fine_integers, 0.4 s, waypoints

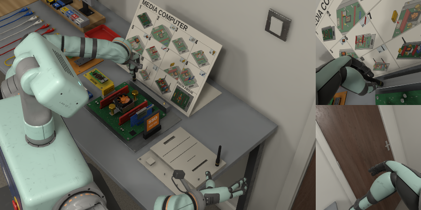R 439 -176 257, 72 60 -34, 67 -74 11, 81, tips 13 -10 103, 18 89 104, 3 90 105. L 495 496 84, 0 -1 -100, -73 -68 1, 12, tips 13 -27 104, 18 -52 105, 3 -52 105. Base. Camera -85 -733 1306, 34 61 -72, 88 -48 1
43929,-17644,25734,-21482,-9297,-15675,8060,1259,-1033,10330,1784,8897,10428,338,8962,10529,49466,49601,8431,28726,-12489,66,1227,1253,-2730,10403,1783,-5225,10519,346,-5208,10496,0,0,0

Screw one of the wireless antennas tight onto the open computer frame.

43997,-17675,25694,-21468,-9289,-15676,8060,1258,-1031,10331,1785,8895,10429,337,8960,10529,49718,49614,8472,31390,639,31,475,1252,-3017,10403,1783,-4826,10519,346,-4808,10496,-2,2,-2
